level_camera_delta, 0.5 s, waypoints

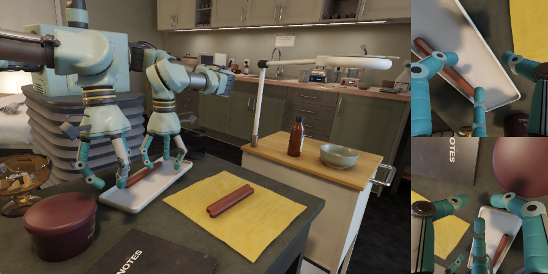R -172 244 437, 15 98 -14, -71 21 67, 37, tips 0 -27 146, 23 13 146, -23 13 146. L -103 292 641, 1 100 0, 88 -1 -47, 67, tips 0 42 146, 35 -21 147, -35 -21 147. Base. Camera 1114, 2 31 95, 100 -5 0

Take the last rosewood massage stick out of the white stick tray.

R500501500500500500501t500500500i500500500m500500500 L436501528501490501501t500500500i500500500m500500500 B500500500
